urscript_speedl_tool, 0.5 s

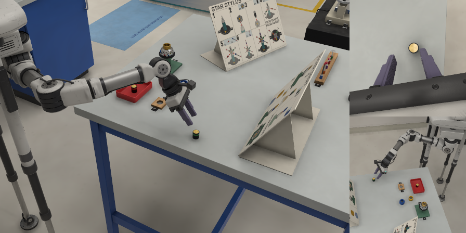R 64 899 1136, 50 86 -14, -28 0 -96, 46. Base. Camera 978, 0 62 79, 100 -1 0

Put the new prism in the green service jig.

speedl(in_tool([0.015, 0.023, 0.045, -0.02, 0.00, 0.05]), a=5)
rq_move(149)
set_base([0.000, 0.000, 0.000])
